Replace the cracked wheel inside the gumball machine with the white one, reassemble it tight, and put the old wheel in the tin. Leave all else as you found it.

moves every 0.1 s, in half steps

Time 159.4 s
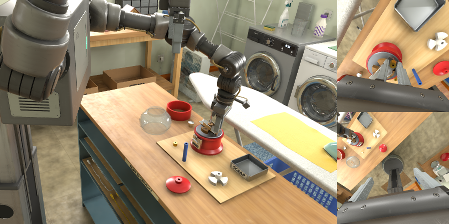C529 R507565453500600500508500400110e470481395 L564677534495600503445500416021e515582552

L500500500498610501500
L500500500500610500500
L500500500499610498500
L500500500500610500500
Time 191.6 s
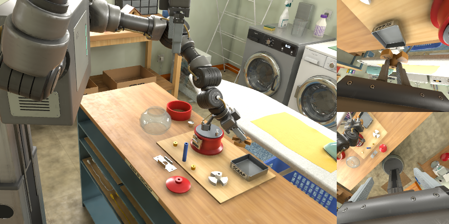C529 R507565453500600500508500400110e470481395 L587673512571571501498500600020e511590560

L542570476502480499500
L533556481502484499500
L526546484500488500500
L518528490500492500500
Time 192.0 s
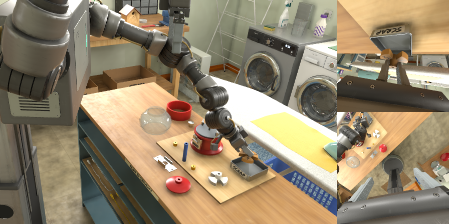C529 R507565452500600500508500400110e470481395 L595686507570571510486500599020e512601543

L512518496500494500500
hold
hold
hold
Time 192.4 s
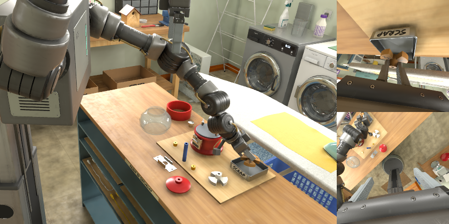C529 R507565453500600500508500400110e470481395 L596688506570571512484500599020e512603539

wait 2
L500502500
L500506500
L500510500
L500514500
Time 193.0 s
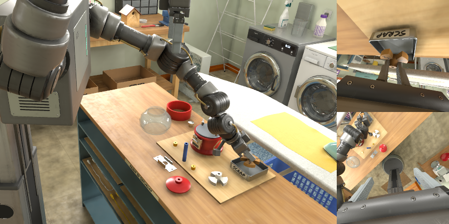C529 R507565453500600500508500400110e470481395 L597689506570571512484500599020e511604538

L500520500
L500524500
L499526498
L502526499
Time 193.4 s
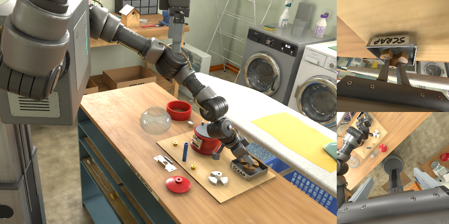C529 R507565453500600500508500400110e470481395 L597694506570571512484500599020e510608535

L500522500
L500518500
L500510500
L500506500500500500516
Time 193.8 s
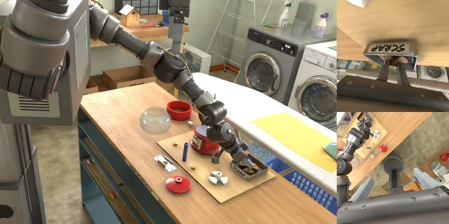C529 R507565453500600500508500400110e470481395 L597698506570571512484500599020e509611532

L500504500
hold
hold
hold
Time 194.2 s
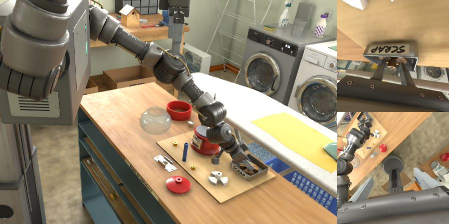C529 R507565453500600500508500400110e470481395 L597699506570571512484500599036e509611532

hold
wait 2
L498498501
L496496501
L492492499
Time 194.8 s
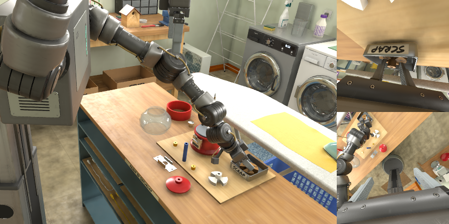C529 R507565453500600500508500400110e470481395 L596698506570571512484500599036e509611533

L489488499
L485484497
L482480497
L475480495500504500500
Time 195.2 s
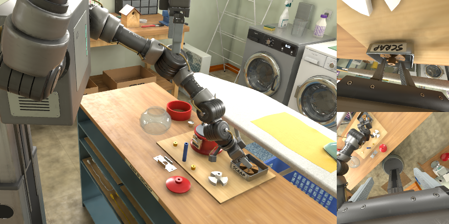C529 R507565453500600500508500400110e470481395 L593695506570571512484500599036e510608538

L470484491500510500500
L463488486500516500500
L455490483500522500500
L447494479500530500500e503472544
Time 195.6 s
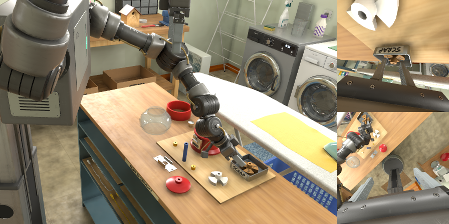C529 R507565453500600500508500400110e470481395 L585692503571571504495500600036e510604547

L444496479500534500500
L444498479500534500500
L447498479500532500500
L448500478498530501500e494492533
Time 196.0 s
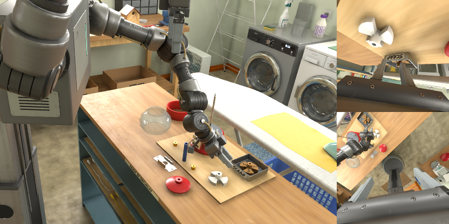C529 R507565453500600500508500400110e470481395 L573692498570570487519499598036e510599555

L451500481498528501500e487504539
L455500483500526500500e485510538
L459498482500526500500e484512534
L463500483500522500500e487508526
